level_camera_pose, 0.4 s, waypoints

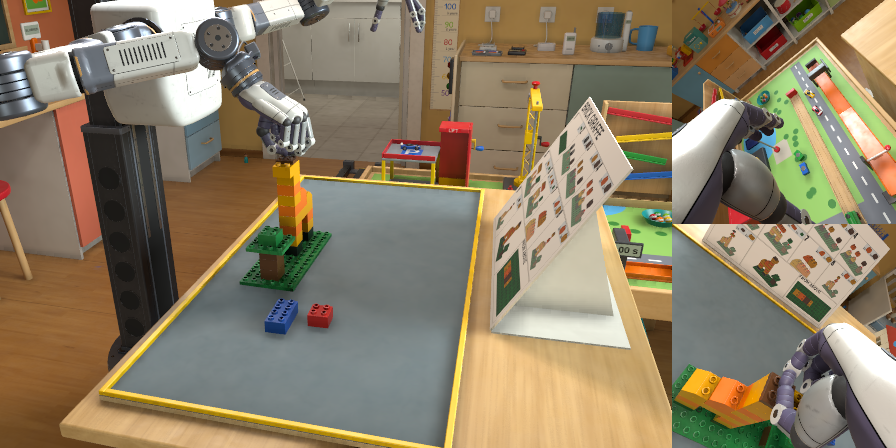R -86 325 1014, 3 100 0, 96 -3 -27, 0, tips 17 41 104, 20 51 105, 7 44 64, -10 42 57, -21 41 52. L 153 179 1657, 0 100 0, -97 0 25, 96, tips 15 12 123, 21 -106 124, 4 -106 125, -13 -107 122, -28 -104 102. Camera 517, -1 40 91, 100 1 0
R479581503503600500596497473000t500500500i500500500m500500500r500500500l500500500 L538545664500600500403500525096t500500500i500500500m500500500r500500500l500500500

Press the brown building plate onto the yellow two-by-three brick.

R479578503500600500596500473000t503517490i503484490m500500499r500501499l500501499 L539545664500600500403500525096
